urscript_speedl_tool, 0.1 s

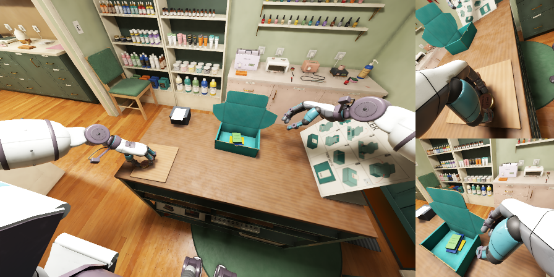R 383 442 489, -62 78 2, 7 3 100, 36, tips 21 30 153, 30 86 154, 6 86 154. L -332 629 385, 0 100 0, -97 0 -25, 38, tips 21 -27 153, 30 -87 154, 6 -85 154. Base. Head 14 49. Camera 660, 0 75 66, 100 0 0

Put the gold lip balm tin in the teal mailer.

speedl(in_tool([0.000, 0.000, 0.000, 0.00, 0.00, 0.00]), a=5) # right
rq_move(178) # right
set_thumb([0.000, 0.000, 0.000]) # right
set_index([0.000, 0.000, 0.000]) # right
set_middle([0.000, 0.000, 0.000]) # right
speedl(in_tool([0.000, 0.000, -0.180, 0.00, 0.00, 0.00]), a=5) # left
rq_move(205) # left
set_thumb([0.000, 0.000, 0.000]) # left
set_index([0.000, 0.000, 0.000]) # left
set_middle([0.000, 0.000, 0.000]) # left
set_base([0.000, 0.000, 0.00])
set_head([0.00, 0.00])
